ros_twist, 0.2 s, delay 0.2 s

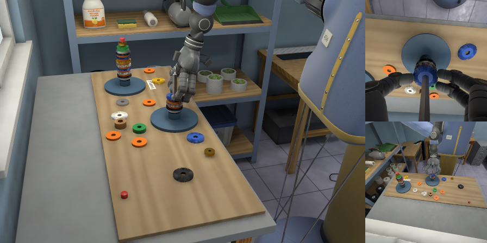R 613 -133 108, 31 6 -95, -17 98 1, 46, tips 0 -37 160, 15 31 160, -15 32 161. Base. Camera 731 974 668, -11 -85 -51, -99 12 2

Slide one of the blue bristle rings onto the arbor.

twist: {linear: {x: 0.000, y: -0.001, z: 0.100}, angular: {x: -0.02, y: 0.10, z: 0.00}}
gripper: {position: 0.052}
thumb: {thumb_x: 0.000, thumb_y: 0.010, thumb_z: -0.009}
index: {index_x: 0.000, index_y: 0.013, index_z: 0.010}
middle: {middle_x: 0.000, middle_y: 0.009, middle_z: 0.010}
cmd_vel: {linear: {x: 0.000, y: 0.000}, angular: {z: 0.00}}
